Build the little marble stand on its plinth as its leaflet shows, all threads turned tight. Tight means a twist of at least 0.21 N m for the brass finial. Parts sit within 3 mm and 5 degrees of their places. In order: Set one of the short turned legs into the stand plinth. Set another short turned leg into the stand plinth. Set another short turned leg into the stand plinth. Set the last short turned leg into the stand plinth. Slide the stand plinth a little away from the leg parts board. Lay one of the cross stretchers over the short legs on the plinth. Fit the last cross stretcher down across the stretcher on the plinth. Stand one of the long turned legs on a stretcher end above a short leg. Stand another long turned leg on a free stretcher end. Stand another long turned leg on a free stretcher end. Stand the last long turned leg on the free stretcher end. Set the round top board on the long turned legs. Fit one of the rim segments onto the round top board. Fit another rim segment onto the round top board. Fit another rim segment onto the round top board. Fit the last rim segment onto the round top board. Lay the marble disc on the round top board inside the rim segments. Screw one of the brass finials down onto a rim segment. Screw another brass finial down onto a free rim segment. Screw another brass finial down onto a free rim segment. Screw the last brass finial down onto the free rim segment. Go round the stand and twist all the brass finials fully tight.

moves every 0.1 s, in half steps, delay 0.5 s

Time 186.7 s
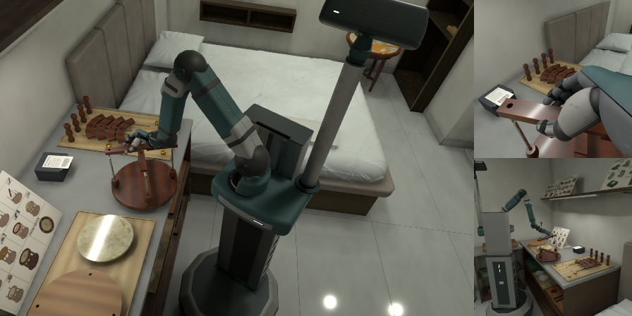C545 R412750503430569481477503597024t515525624i524564626m507565624e480631471

R500510500t505529490i497484494m499488496
R500510500t505531489i497483494m499487495
R500512500
R500512500m499488495
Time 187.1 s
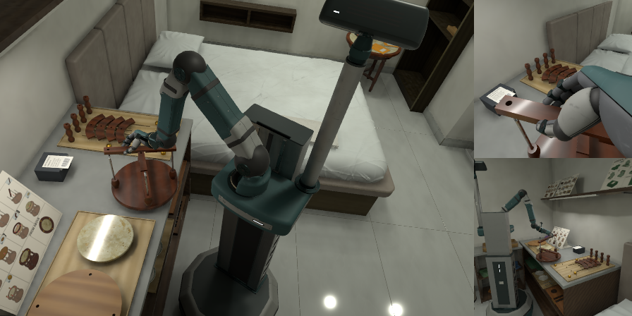C545 R412751502431569481476503597024t515525624i524564626m507565625e479632472

R500510502
R502508502
R502506500
hold
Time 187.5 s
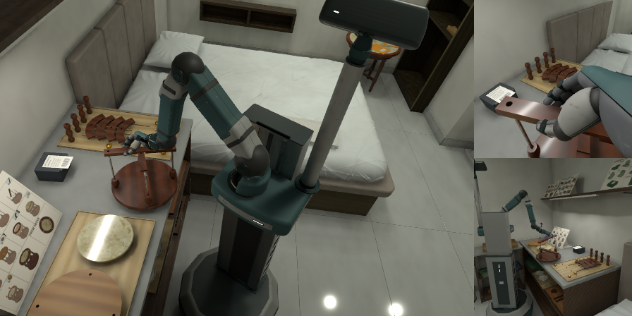C545 R412753502431569481476503597024t515526624i524564626m507565625e478633472

hold
hold
R500508502
R500522502
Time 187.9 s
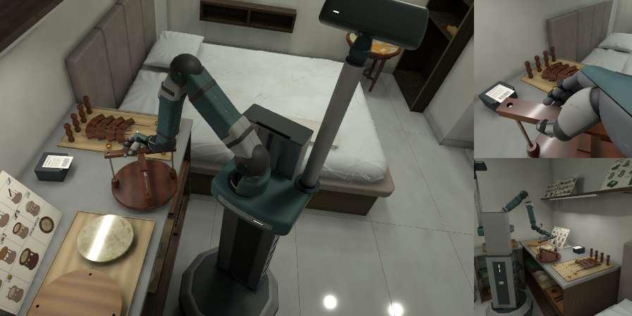C545 R412755502431569481476503597024t515526624i523564626m507565625e477635473

R500542500
R502558500
R500568500
R502580500
R499588504t500528490
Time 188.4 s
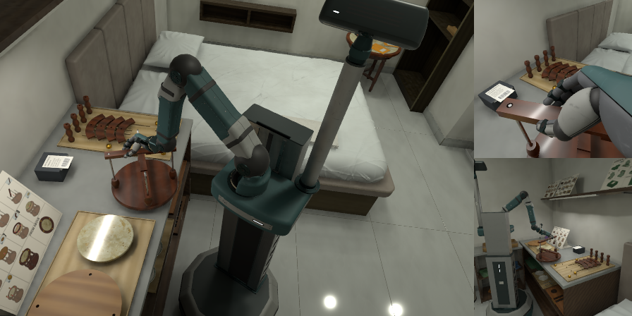C545 R412757502431569481476503597024t515526624i523564626m507565624e475637474

R499578504t500511496i499490497m500495499
R502566502t500510496
R504556499t501511496m500496500
R502538500t501513494i498488495m500495499
